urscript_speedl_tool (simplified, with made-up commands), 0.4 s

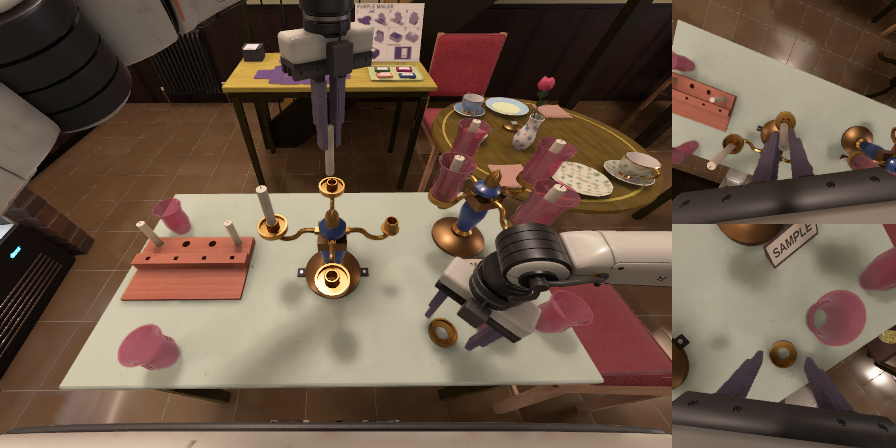R 228 501 155, 0 100 0, 71 0 -70, 76. L -13 248 416, -1 100 0, 86 1 51, 16. Base. Head 0 50. Camera 552, 0 77 64, 100 0 0

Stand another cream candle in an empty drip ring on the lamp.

right: speedl(in_tool([0.000, 0.000, 0.000, 0.00, 0.00, 0.00]), a=5)
right: rq_move(104)
left: speedl(in_tool([-0.003, 0.005, 0.031, 0.00, 0.00, 0.00]), a=5)
left: rq_move(255)
set_base([0.000, 0.000, 0.000])
set_head([0.00, 0.00])
